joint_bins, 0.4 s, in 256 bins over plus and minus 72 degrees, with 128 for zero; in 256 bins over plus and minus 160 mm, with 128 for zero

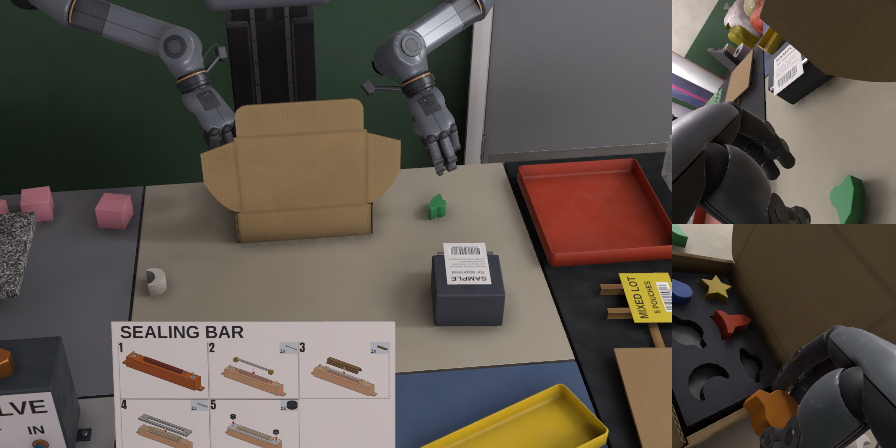R joints 56 75 -76 133 41 -49 55, 498 -104 140, 0 -1 -100, 84 54 0, 31, tips 17 24 123, 26 71 125, 6 71 124, -13 42 57. L joints 30 73 -50 122 25 -80 73, 547 307 125, -3 23 -97, -96 -27 -4, 37, tips 17 -20 124, 26 -73 125, 6 -73 124, -13 -40 67. Torso joints 697. Base. Camera 2174 4 1256, -79 5 -61, 8 100 -2

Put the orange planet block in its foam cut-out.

134 96 123 121 113 102 153 43 128 128 128 128 128 128 128 128 128 128 128 128 128 128 128 128 128 128 128 97 128 128 128 128 128 128 128 128 128 128 128 128 128 128 128 128
